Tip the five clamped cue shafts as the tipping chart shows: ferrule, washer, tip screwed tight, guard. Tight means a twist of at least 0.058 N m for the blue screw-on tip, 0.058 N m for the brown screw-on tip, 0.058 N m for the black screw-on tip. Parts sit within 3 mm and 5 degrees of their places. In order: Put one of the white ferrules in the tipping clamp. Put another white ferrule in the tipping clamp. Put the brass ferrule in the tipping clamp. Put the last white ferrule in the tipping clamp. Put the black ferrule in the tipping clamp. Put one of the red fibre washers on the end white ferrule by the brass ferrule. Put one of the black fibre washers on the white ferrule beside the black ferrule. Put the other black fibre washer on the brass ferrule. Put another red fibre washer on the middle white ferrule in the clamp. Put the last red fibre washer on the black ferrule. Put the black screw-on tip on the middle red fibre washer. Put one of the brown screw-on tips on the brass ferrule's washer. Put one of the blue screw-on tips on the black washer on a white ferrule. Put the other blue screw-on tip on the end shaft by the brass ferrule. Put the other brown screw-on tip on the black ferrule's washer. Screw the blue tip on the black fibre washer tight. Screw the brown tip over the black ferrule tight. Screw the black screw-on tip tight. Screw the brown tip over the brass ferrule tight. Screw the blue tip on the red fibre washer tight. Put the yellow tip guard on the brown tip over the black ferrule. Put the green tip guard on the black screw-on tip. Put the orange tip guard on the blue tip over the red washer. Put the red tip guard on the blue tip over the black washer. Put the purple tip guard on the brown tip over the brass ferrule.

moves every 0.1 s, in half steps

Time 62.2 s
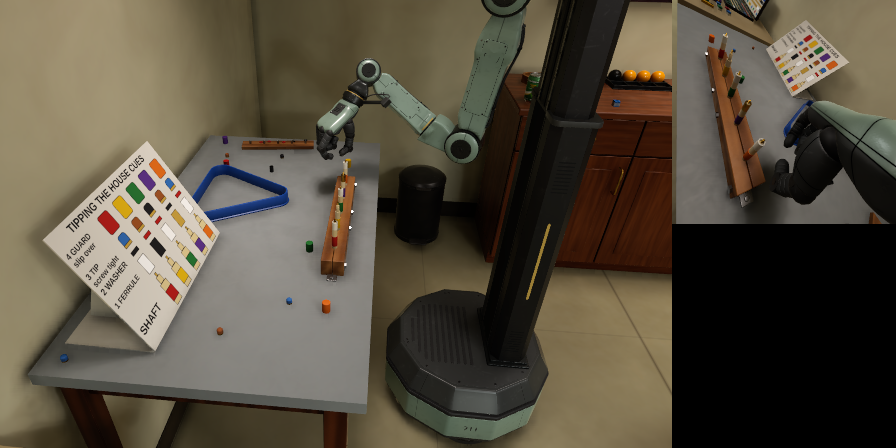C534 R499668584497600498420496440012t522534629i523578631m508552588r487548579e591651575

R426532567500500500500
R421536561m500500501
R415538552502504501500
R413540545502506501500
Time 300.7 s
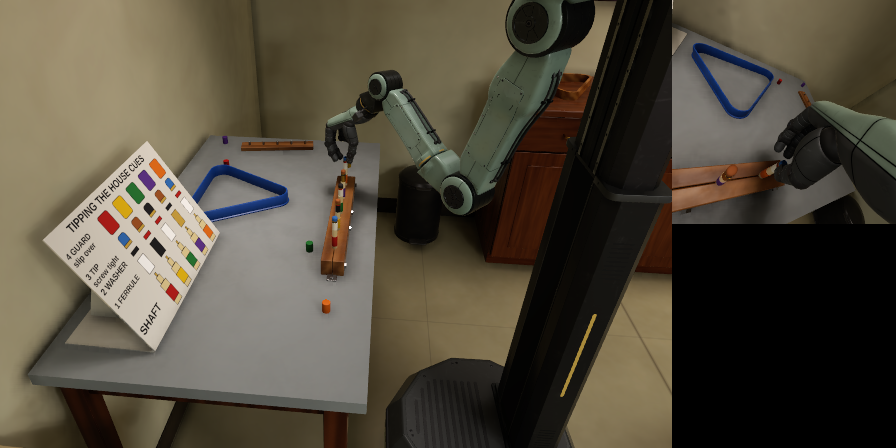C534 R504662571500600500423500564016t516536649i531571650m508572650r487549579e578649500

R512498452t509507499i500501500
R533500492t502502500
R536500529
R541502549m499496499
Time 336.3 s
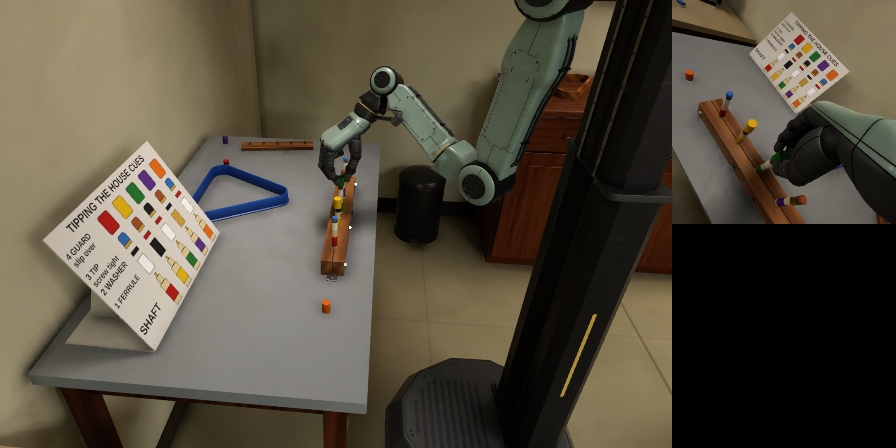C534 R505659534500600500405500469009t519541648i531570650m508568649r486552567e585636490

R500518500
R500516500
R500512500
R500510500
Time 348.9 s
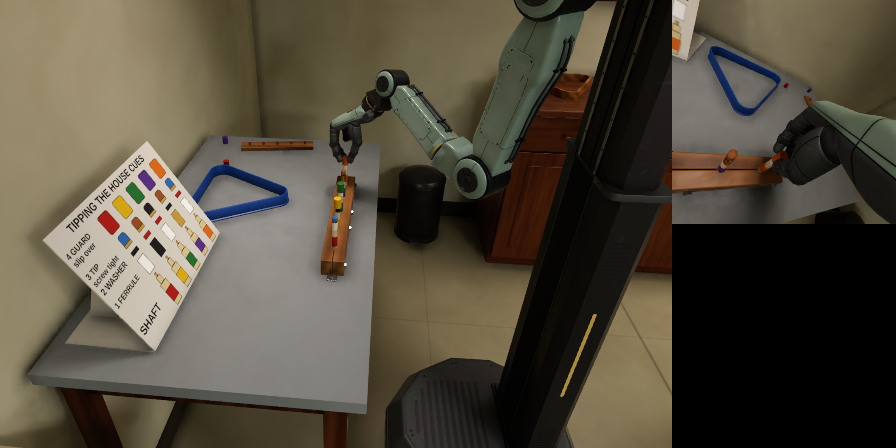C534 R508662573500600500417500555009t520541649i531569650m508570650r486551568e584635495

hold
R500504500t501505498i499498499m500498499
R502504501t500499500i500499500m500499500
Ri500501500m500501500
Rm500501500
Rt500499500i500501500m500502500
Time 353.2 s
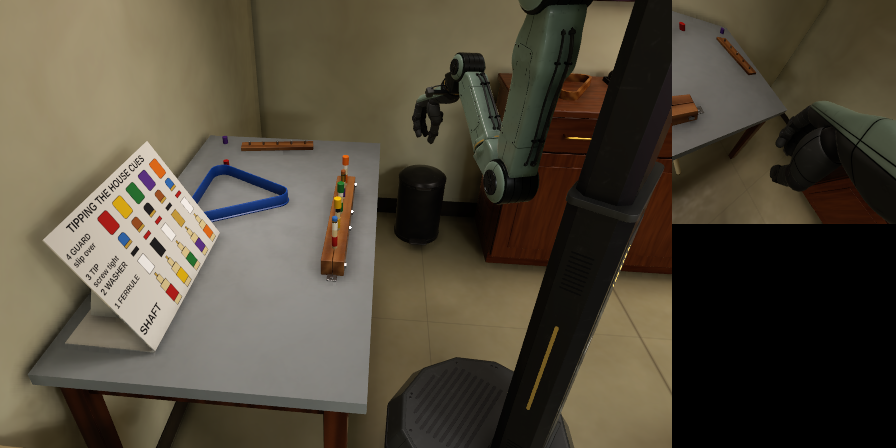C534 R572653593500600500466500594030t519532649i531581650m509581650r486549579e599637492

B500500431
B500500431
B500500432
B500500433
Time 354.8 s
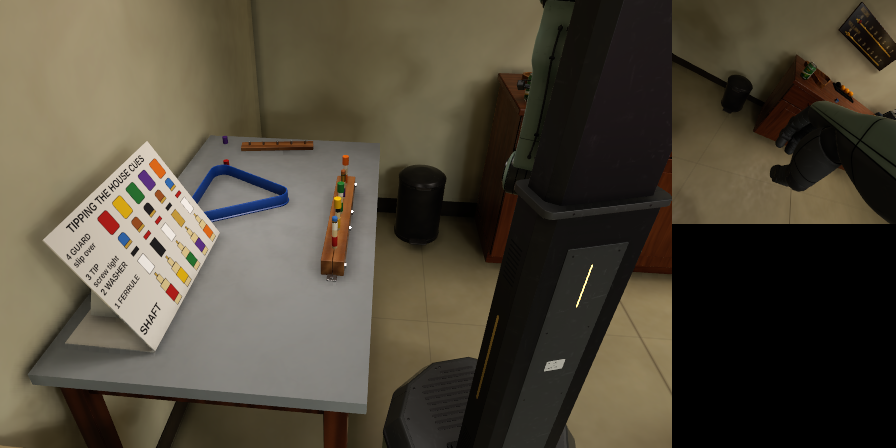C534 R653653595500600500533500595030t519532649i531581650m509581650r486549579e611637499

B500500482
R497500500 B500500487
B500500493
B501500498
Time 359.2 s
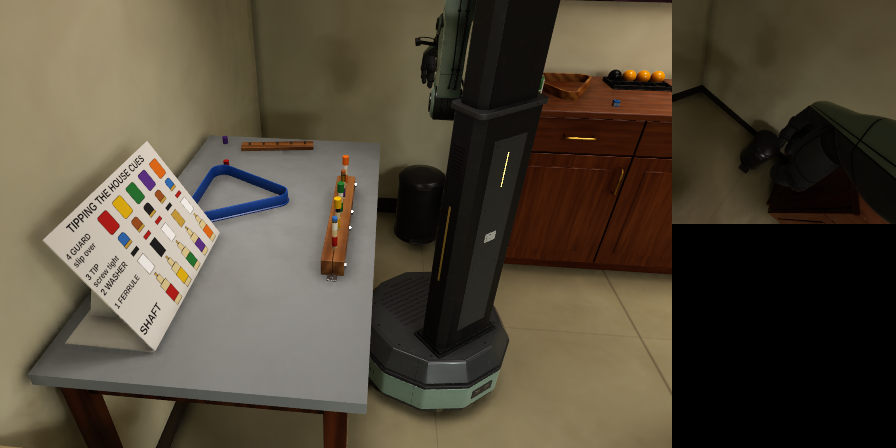C534 R587653719500600500495500600030t519532649i531581650m509581650r486549579e585637614

B500500560
B500500557
B500500552
B500500546
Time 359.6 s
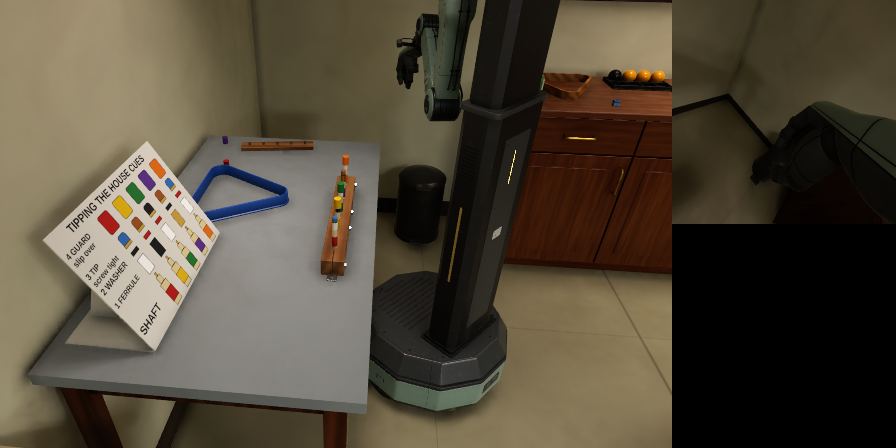C534 R566653715500600500477500597030t519532649i531581650m509581650r486549579e582637612

B500500539
R502500501 B500500531
B500500523
B500500514
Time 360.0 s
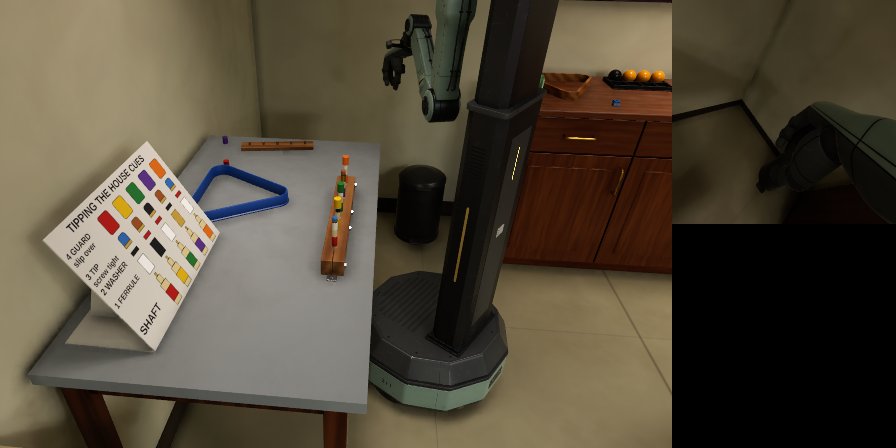C534 R554653712500600500468500595030t519532649i531581650m509581650r486549579e581637611

R502500501 B500500506
hold
hold
hold
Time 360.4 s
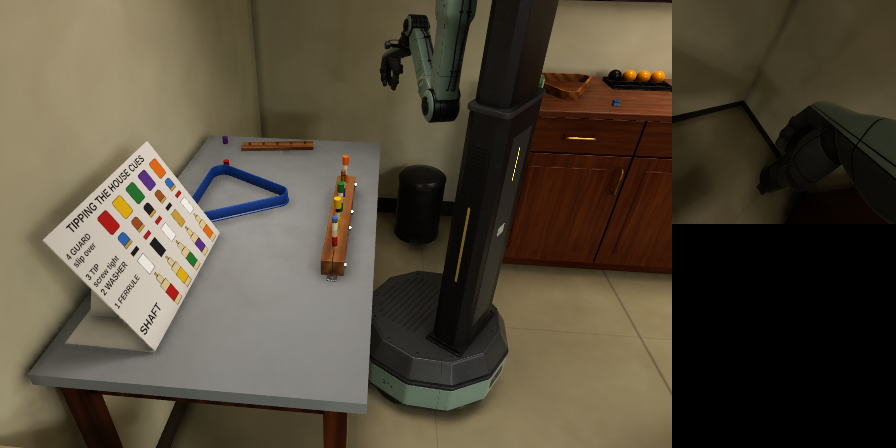C534 R553653711500600500466500594030t519532649i531581650m509581650r486549579e581637610

R500510500e500510500
R500526500e500526500
R500542500e501538498
R500548500e501542496
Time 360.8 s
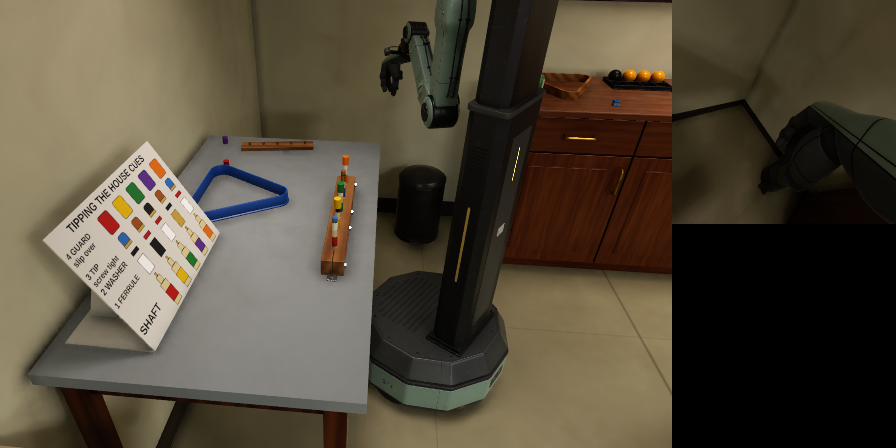C534 R553660712500600500467500594030t519532649i531581650m509581650r486549579e581642610

R500548500e501542496
R500542500e501540498
R500530500e499540504
Re498526506
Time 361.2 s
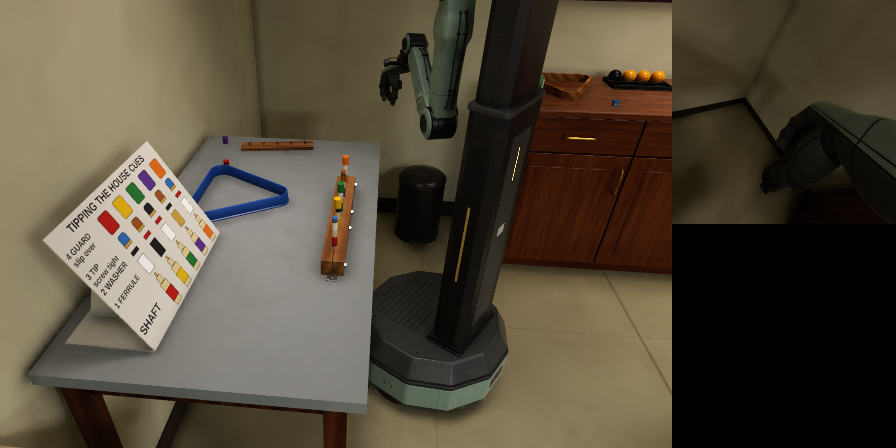C534 R553668711500600500467500594030t519532649i531581650m509581650r486549579e581651610

R498502499
hold
hold
R500500500
R498500499
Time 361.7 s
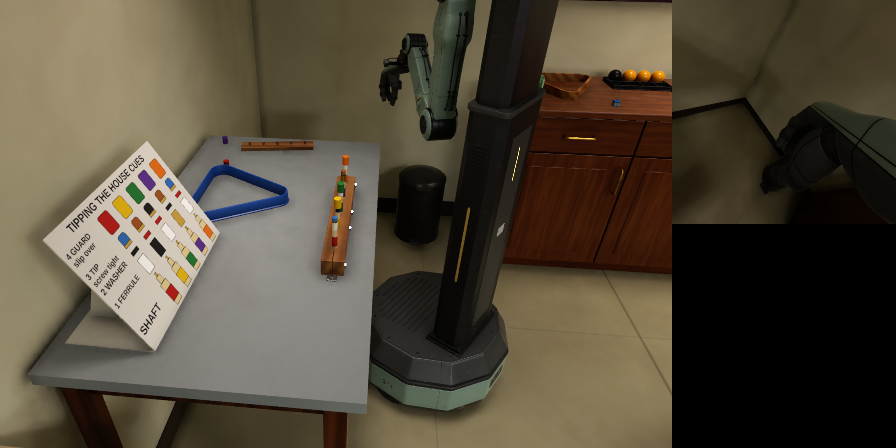C534 R553668711500600500467500594030t519532649i531581650m509581650r486549579e581652610

R484502491500496500500
R468504479500490500500
R451504469500484500500
R437504461500482500500
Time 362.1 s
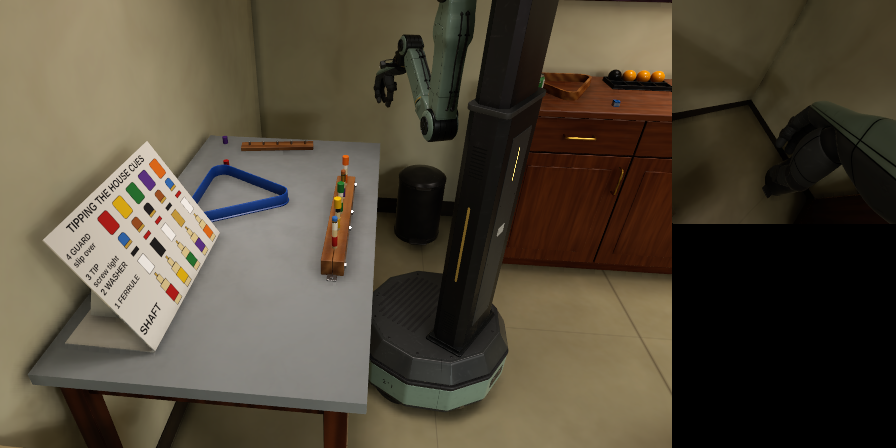C534 R546668707500600500460500592030t519532649i531581650m509581650r486549579e581652608

R424506455500478500500
R416508449499476502500
R413508446499474502500
R411508445499474502500
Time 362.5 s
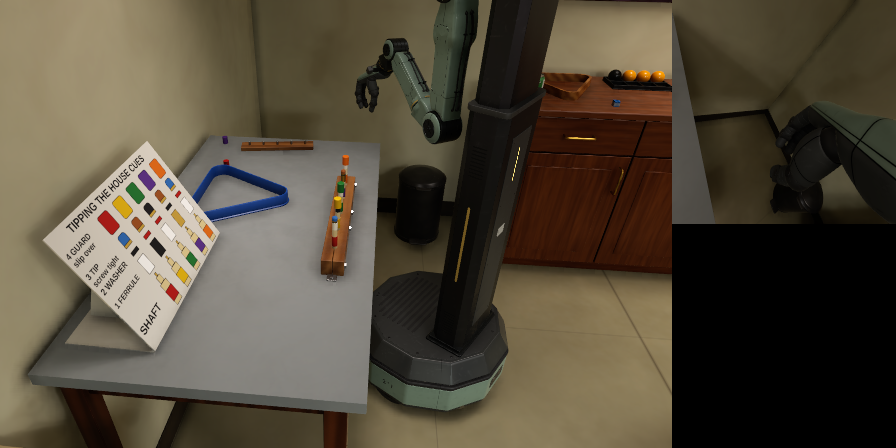C534 R529670696501600500445500583030t519532649i531581650m509581650r486549579e583652605

R411508445499474502500
R411506445500474503500
R413506446500474503500
R411508445499474502500
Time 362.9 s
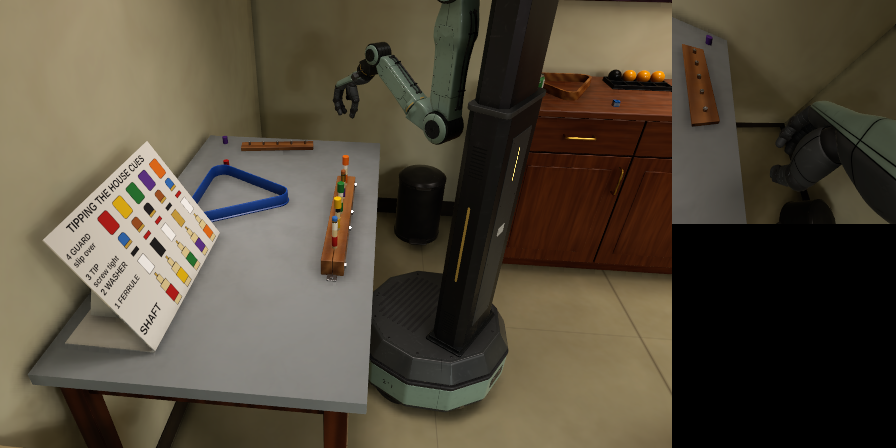C534 R509671684501600501429500571030t519532649i531581650m509581650r486549579e583652607

R411508445499474502500
R411506445498474503500
R410506447498474503500
R410508447499474502500
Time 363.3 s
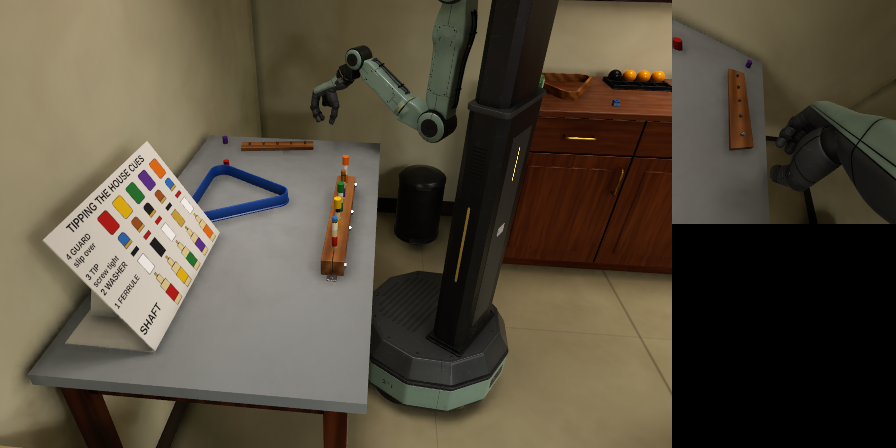C534 R490673672501600500417501556030t519532649i531581650m509581650r486549579e579652611

R411506445499474502500
R411506445499474502500
R411508445499474502500
R413508446498476503500
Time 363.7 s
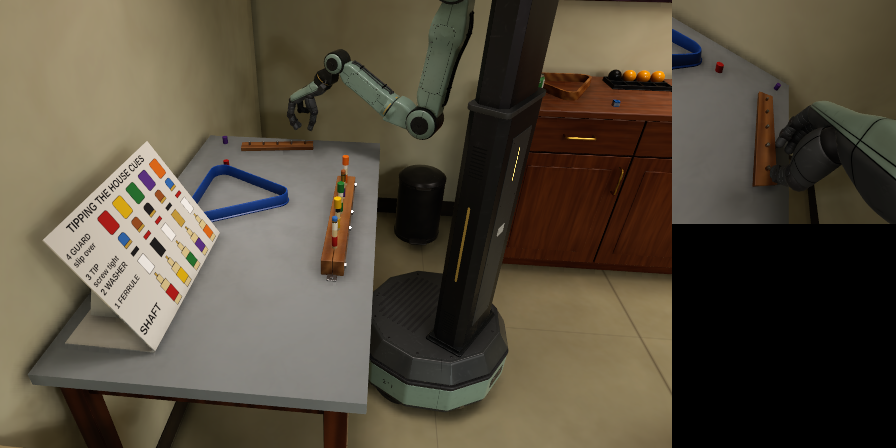C534 R473675661501600501409501541030t519532649i531581650m509581650r486549579e569651616

R410506447498476503500
R410506447499474502500
R411506445499474502500
R410506447499474502500
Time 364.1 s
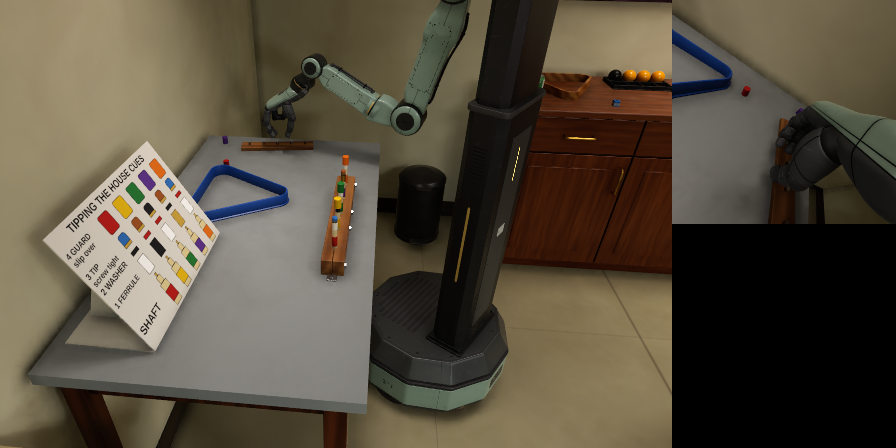C534 R451677647501600500402501520030t519532649i531581650m509581650r486549579e557649618

R410506447499474502500
R411506445499474502500
R411508445500474503500
R413510449499476504500
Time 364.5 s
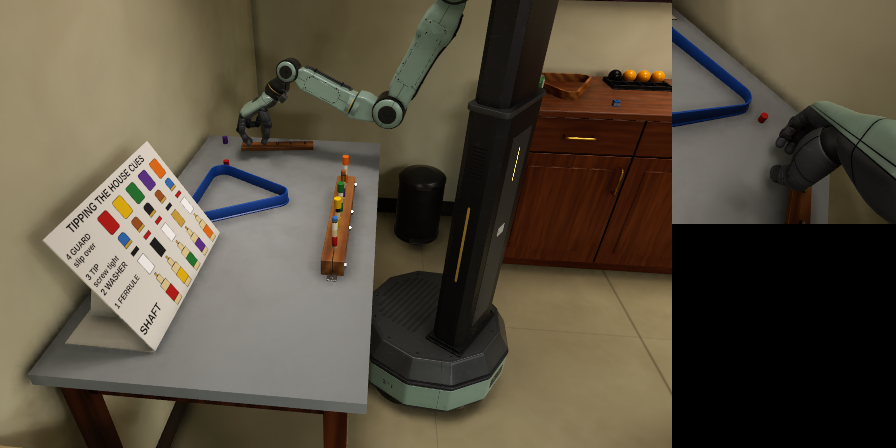C534 R431679635502600501400502500030t519532649i531581650m509581650r486549579e541643620

R426512456498480503500
R441512465499484502500
R459512478500490503500
R475512487
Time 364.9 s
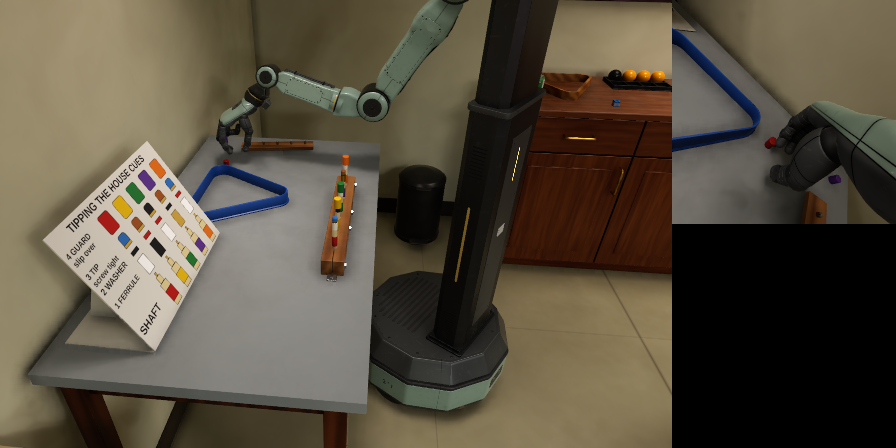C534 R418682627501600500401501488030t519532649i531581650m509581650r486549579e530638619

R488510493
R496506499
hold
hold
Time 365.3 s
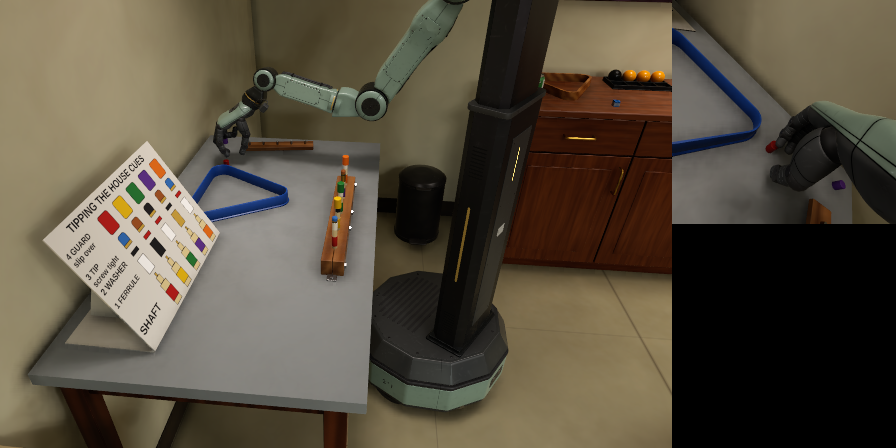C534 R416683626500600500401500488030t519532649i531581650m509581650r486549579e529638619

R500500500
hold
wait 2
R491502496
R483504490
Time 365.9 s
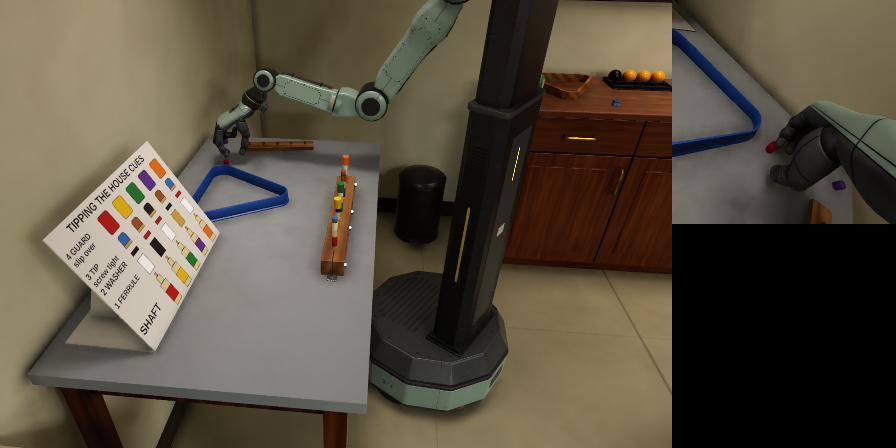C534 R416683625500600500401500488030t519532649i531581650m509581650r486549579e529637619

R479504488
R479502488
R479502488
R481506489
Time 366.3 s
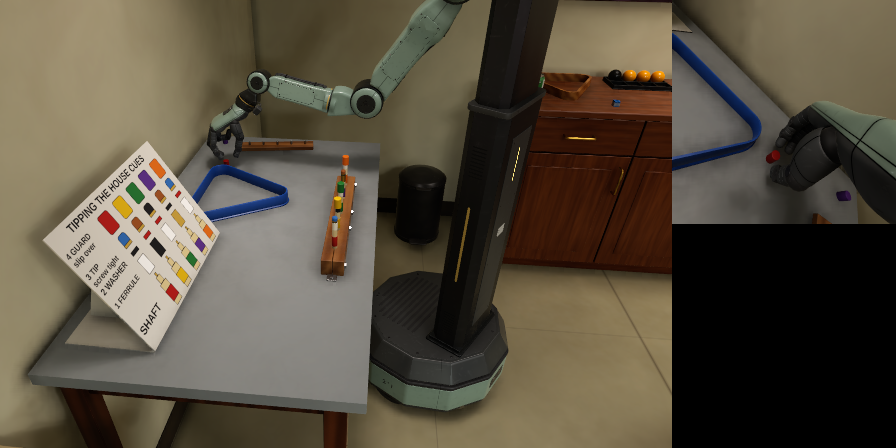C534 R412684623500600500401500488030t519532649i531581650m509581650r486549579e525635618

R489518495
R497530498
R500528500
R502516501
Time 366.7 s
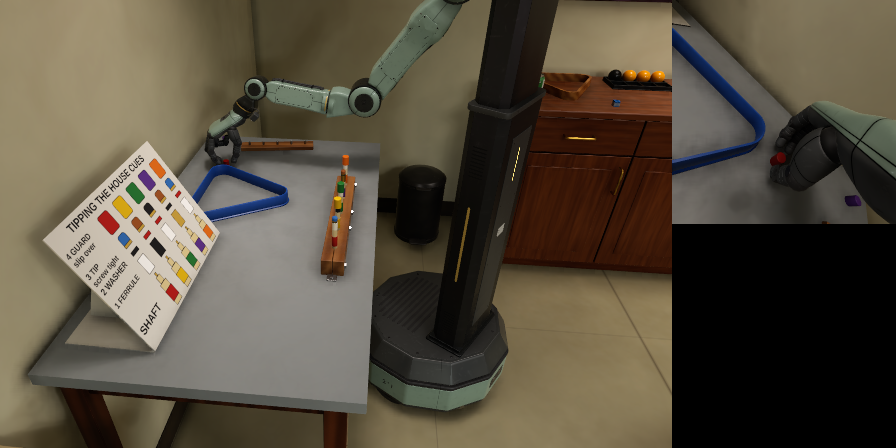C534 R409689622500600500401500488030t519532649i531581650m509581650r486549579e524634618

R502508501
R500504500
hold
hold
hold
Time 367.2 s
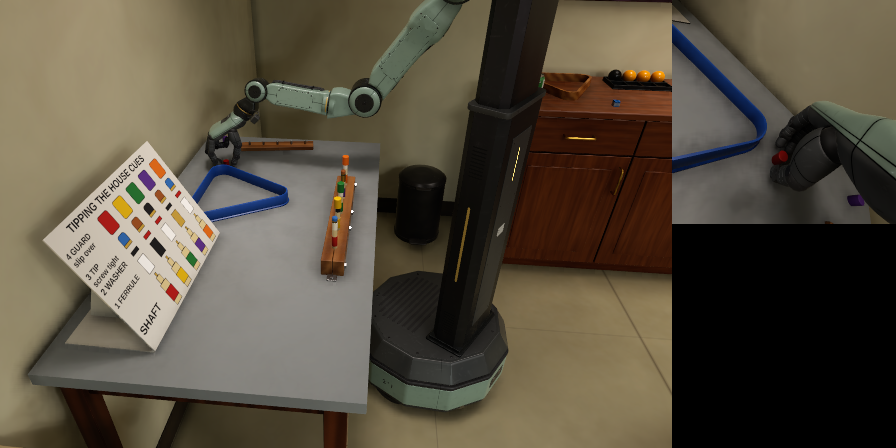C534 R409691622500600500401500488030t519532649i531581650m509581650r486549579e524634618

Rt500504500i500496500m500497500
Rt500506500i500495500m500495500
Ri500495500
Rt500505500i499494500m500495500
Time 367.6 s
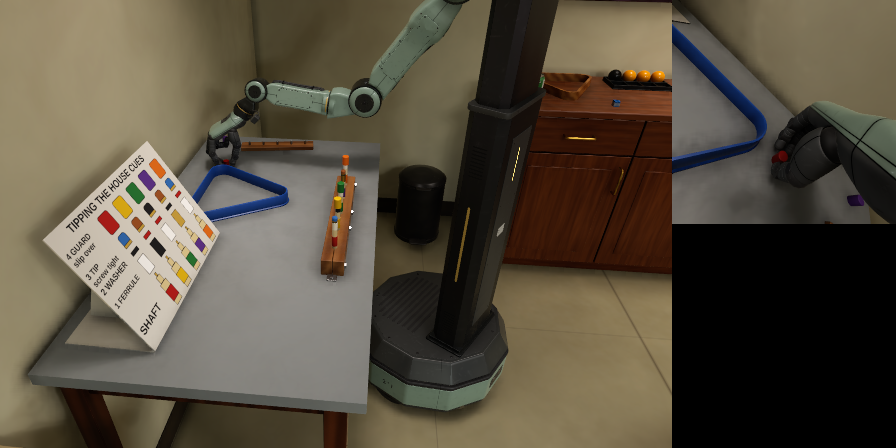C534 R409691622500600500401500488020t520537649i531577650m509576650r486549579e524634618

Rt500504500i499495500m500495500
Rt500505500i500494500m500495500
Rt500505500i500494500m500495500
Rt500500499i500499500m500498500
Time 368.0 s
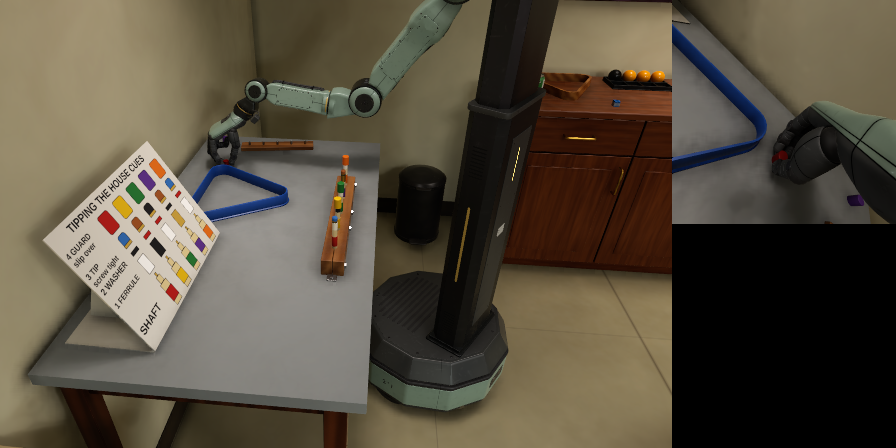C534 R409690622500600500401500488011t520540649i531570651m509571650r486549579e524634618

Rt500504498i499498499m499499499
Rt501509497i499497498m499497498r500500497
Rt501512497i499495498m499496498
Rr500500496
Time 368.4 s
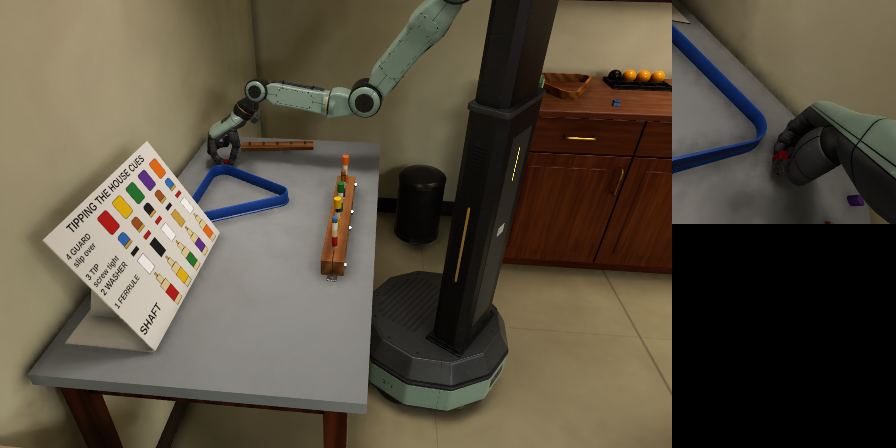C534 R409691622500600500401500488009t520542648i531570650m508571650r486549577e524634618

Rt501509497m500496498r500500497
Rt500508498r500500497
Rr500501497
hold
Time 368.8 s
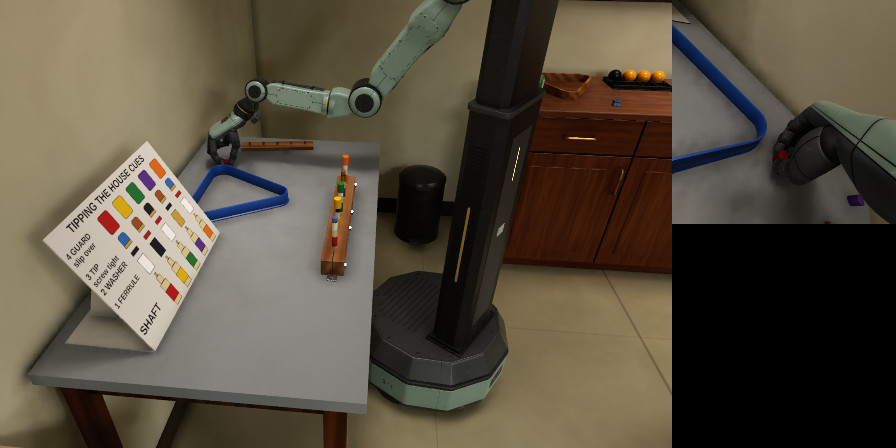C534 R409691622500600500401500488009t520542648i530570650m508571649r486549573e524634618

Rr500501497
R501490498
R505472494r500501497
R513458482498496499500
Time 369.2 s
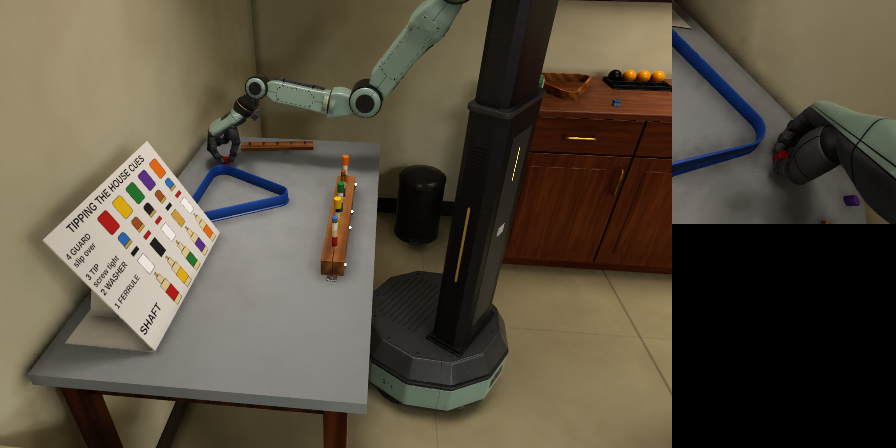C534 R410687621500600500401500488009t520542648i531570650m508571649r486550569e525635618

R525452466498490499500
R536456447500482500500r500501498
R549464429500478500500
R557476418500476497500
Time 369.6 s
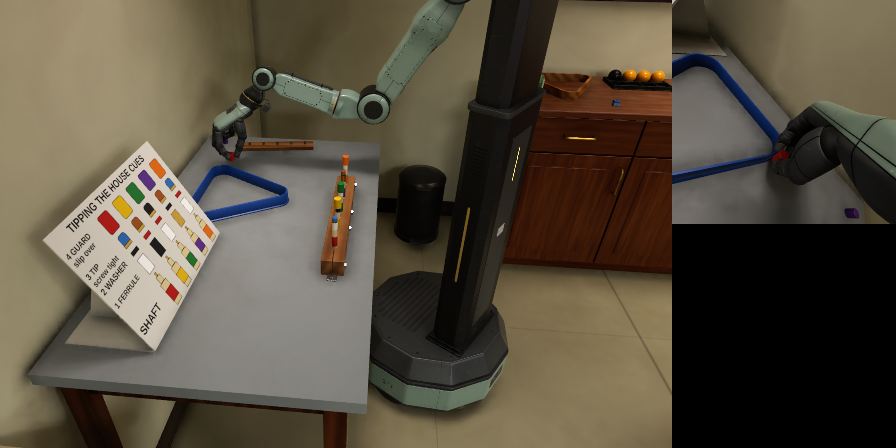C534 R419678608499600500403499474009t520542648i531570650m508571649r486551567e530638615

R561486413500474497500
R562490411498476499500
R562490411498478499500
R560490410500478497500
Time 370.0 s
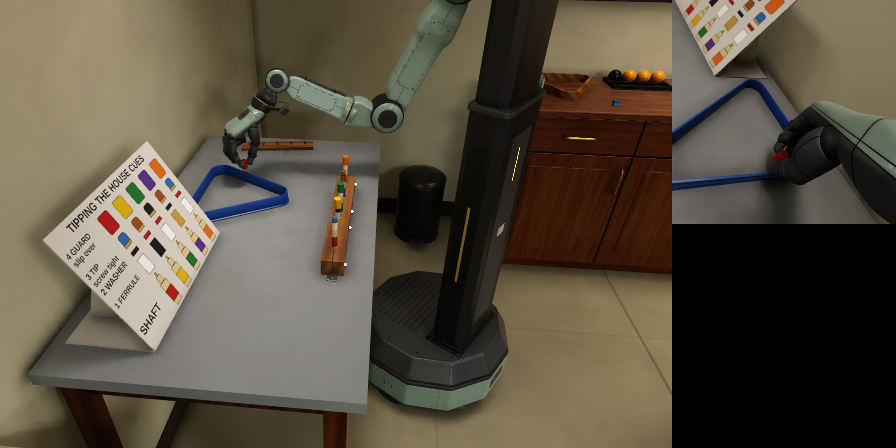C534 R431675591499600500408499460009t520542648i531570650m508571649r486552567e539643609

R560490410500478497500
R559490412498478499500
R559488412498478499500
R560486410498478499500
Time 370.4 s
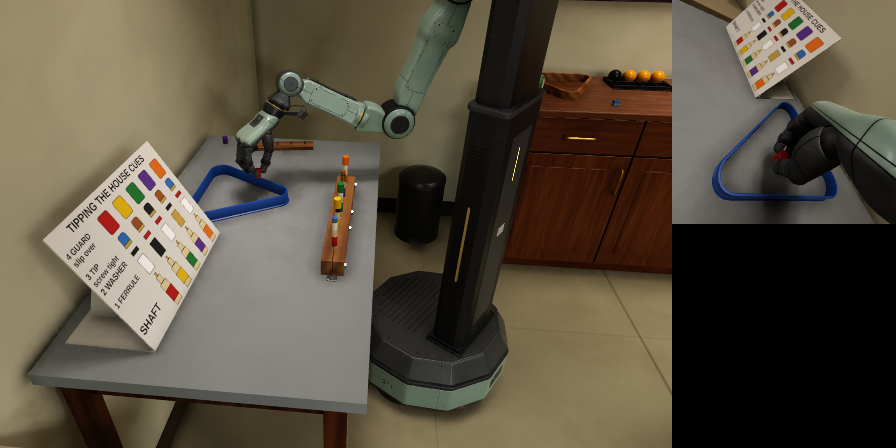C534 R446672570499600500417500444009t520542648i531570650m508571649r486552567e547646605

R559486409498480499500
R557484411498480499500
R557484411498480499500
R559484412500482497500
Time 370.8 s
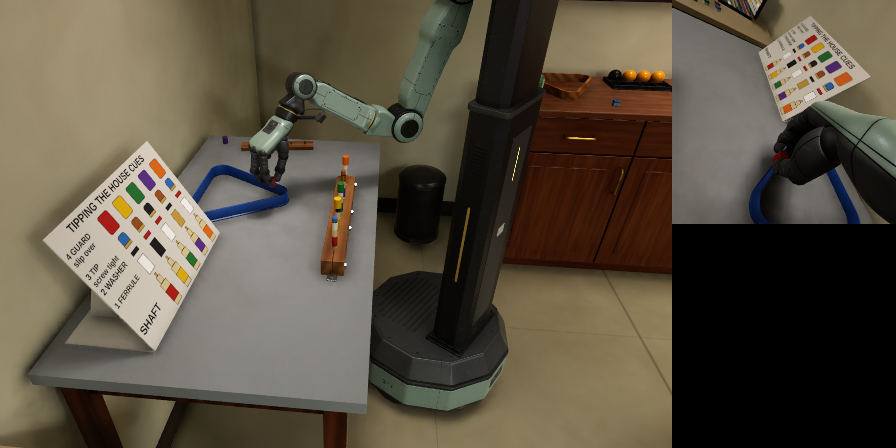C534 R457669552499600500425500433009t520542648i531570650m508571649r486552567e551647600

R559482412500482497500
R559478412498480499500
R561476413498480499500
R560476415498482499500
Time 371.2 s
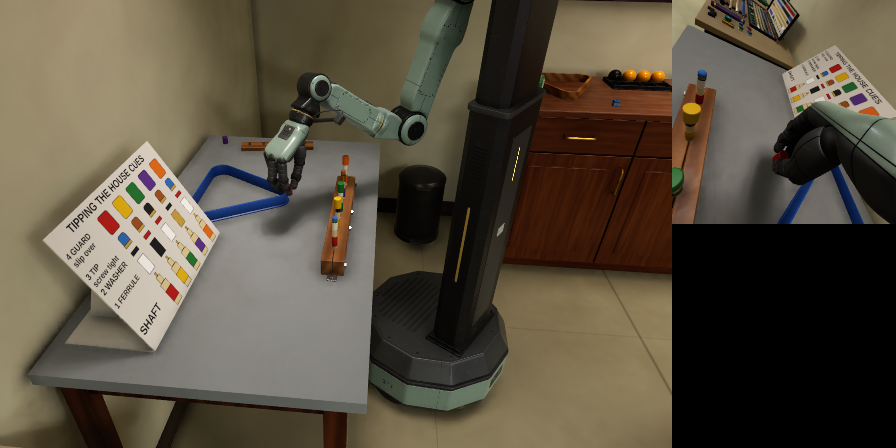C534 R472664531500600501437500422009t520542648i531570650m508571649r486552567e554647595

R560476415498482499500
R561474416498482499500
R562472419498480499500
R562470419498480499500
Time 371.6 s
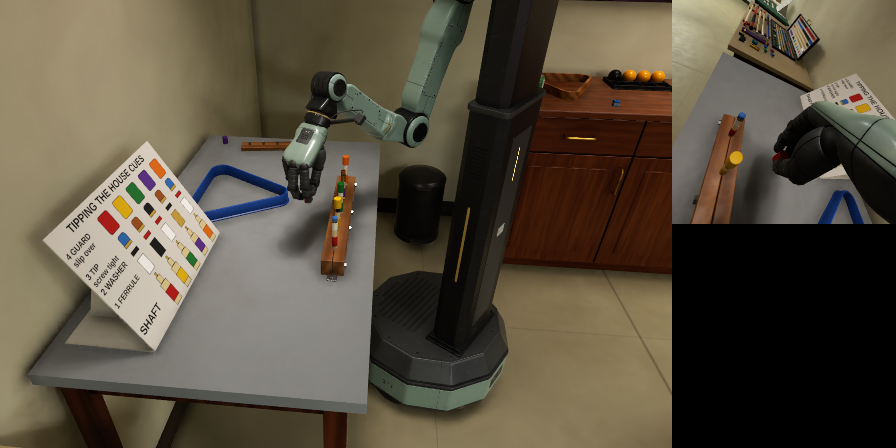C534 R486658512500600500449500414009t520542648i531570650m508571649r486552567e554646588

R562470419498480499500
R557476425498482499500
R549484436498486499500
R536494454498490499500
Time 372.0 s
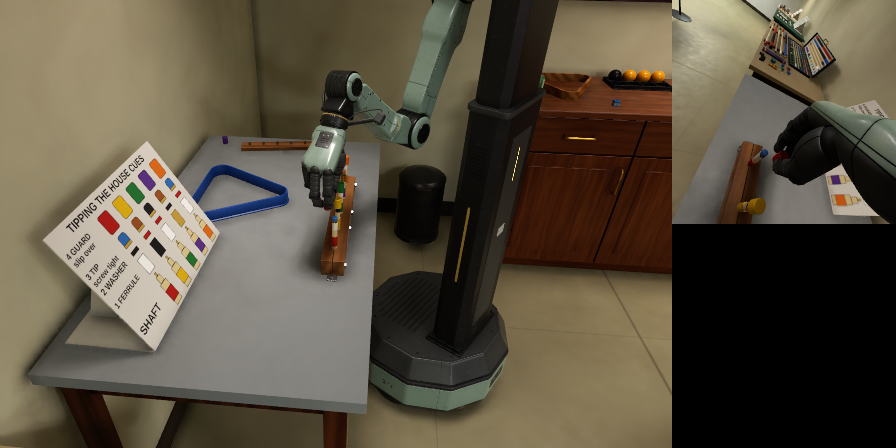C534 R498654497500600500460500408009t520542648i531570650m508571649r486552567e554644580

R522502469t499508497
R512506484
R505506494
hold
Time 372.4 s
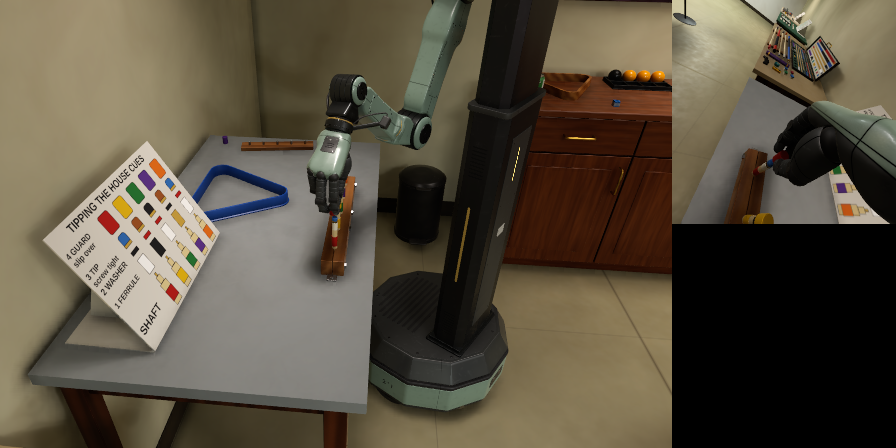C534 R500655494500600500461500408009t519542648i531570650m508571649r486552567e554643579

R502502501
hold
R500500500
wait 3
R503504502
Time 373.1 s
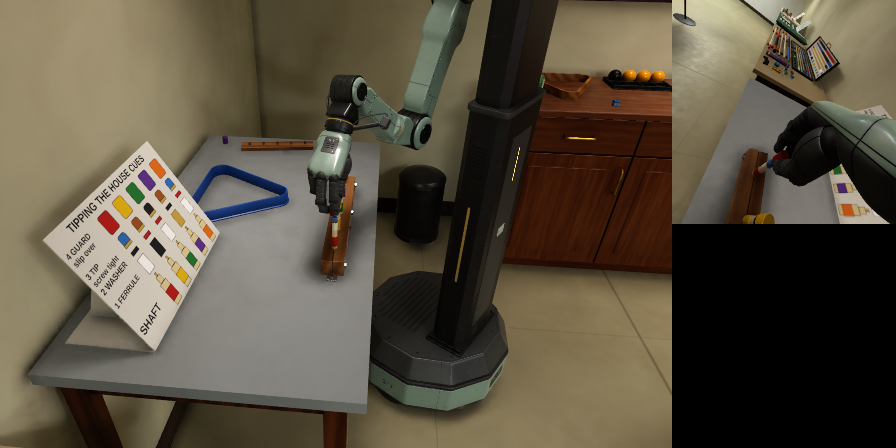C534 R500655494500600500461500408009t519542648i531570650m508571649r486552567e555644579

R506506502
R504506501
R502506501
R500510500
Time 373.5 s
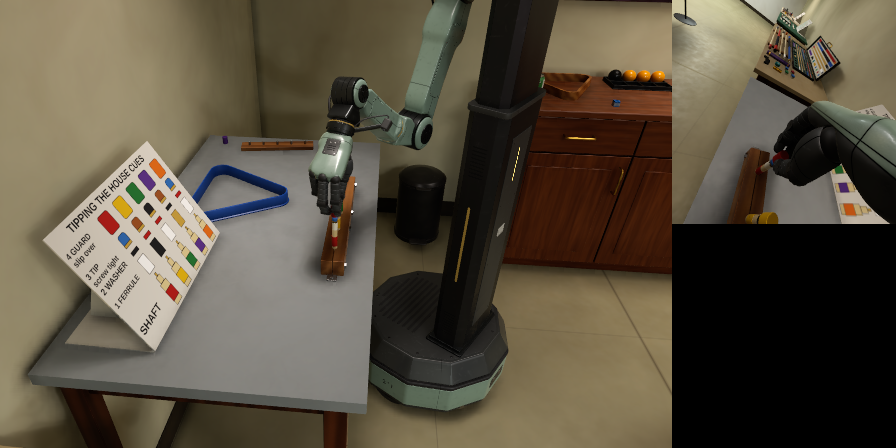C534 R501656494500600500461500408009t519542648i531570650m508571649r486552567e556644580

R500512500
R500516500
R500518500
R502518501
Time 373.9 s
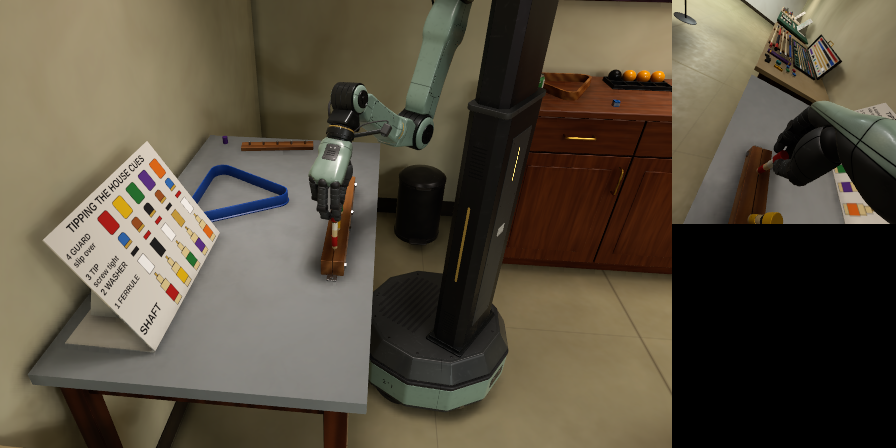C534 R501660494500600500461500408009t519542648i530570650m508571649r486552567e556645581

R502516501
R500514500
R500508500
R500504500
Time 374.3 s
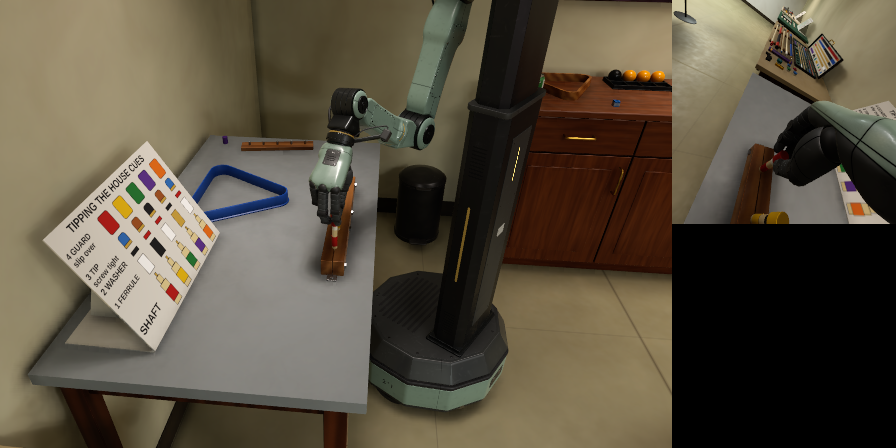C534 R501663494500600500461500408009t519542648i530570650m508571649r486552567e557645582

hold
hold
R500502500t500504499i500498499m500498499
Rt500499500i500499500m500499500
R500504500i500501500m500501500
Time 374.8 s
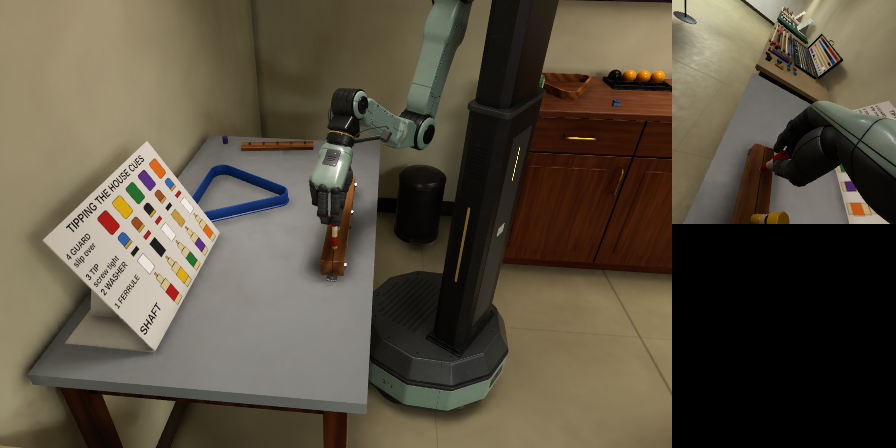C534 R501663494500600499461500408011t519541648i531570650m508571649r486552567e558645582

hold
R500502500t500499500i500502500m500502500
Ri500502500
Rt500495500i500506500m500505500r500500501
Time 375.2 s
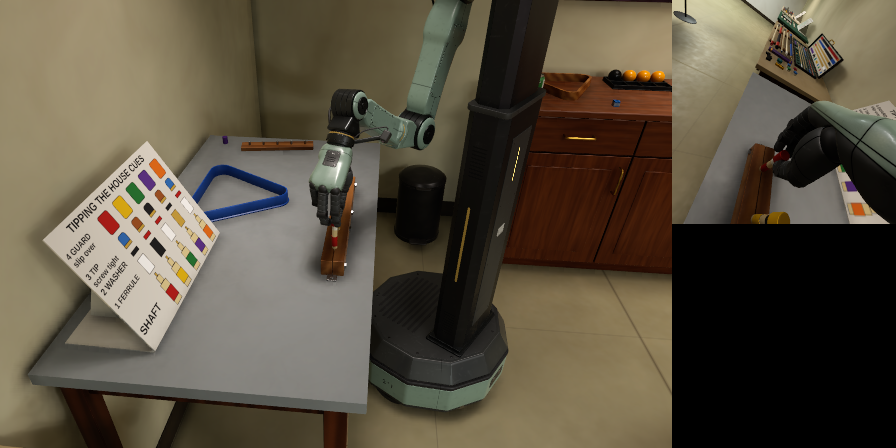C534 R501663494500600500461500408014t519539648i531572650m508573649r486552567e558645582

R500496500t501492500i500509500m500508500r500498506
R499484502m500506500r500497508
R496468505r500497508
R488454521500502500500r500499506
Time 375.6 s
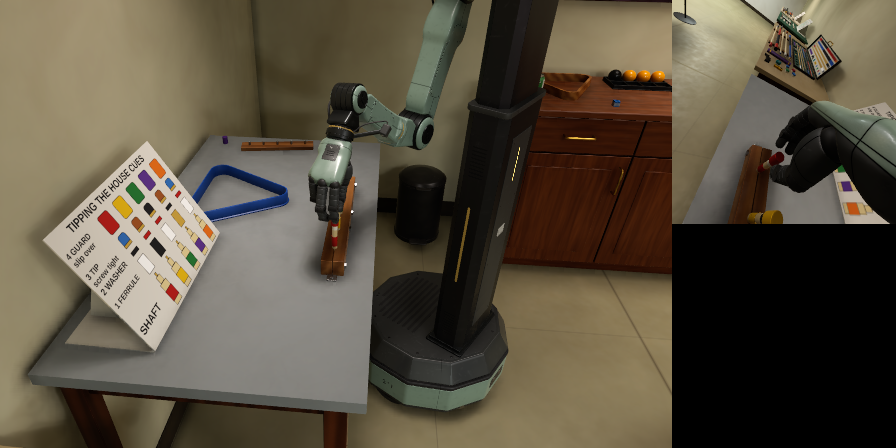C534 R501660494500600500461500408029t519532648i531580650m508580649r486548575e557645581

R476450537500504500500r500500504
R461464561501508498500m500501500
R451484578501510498500
R446504584501512498500r500500501
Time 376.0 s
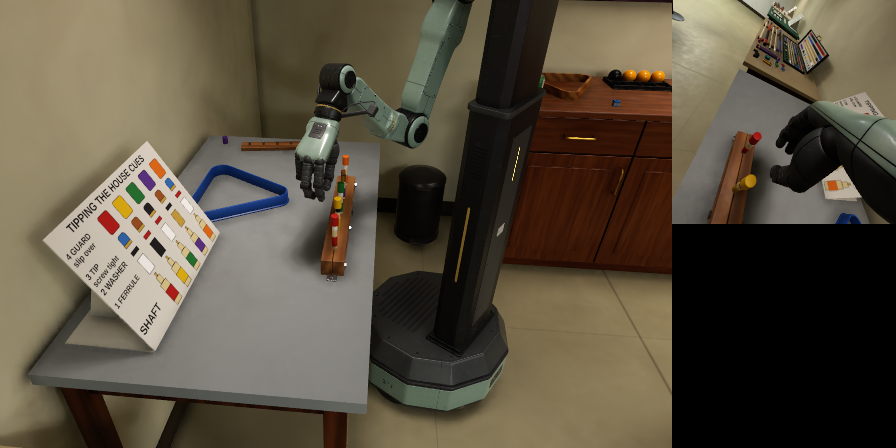C534 R491652509500600499455499411030t519532648i531580650m508581649r486548579e553645584

R445516586502514501500
R446524584502516501500
R447528583502518501500
R449528584502518501500
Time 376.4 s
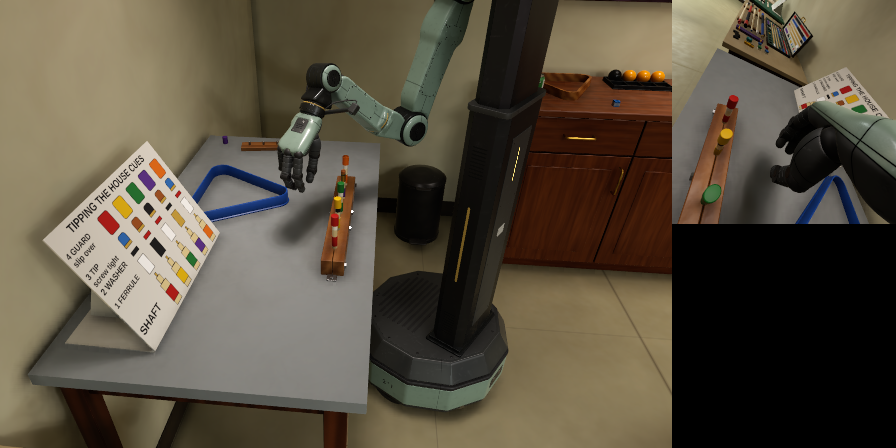C534 R479657528500600499444500417030t519532648i531580650m508581649r486548580e554647592

R451526588502518501500
R453526589503520500500
R454522587502520501500
R455522589502522501500
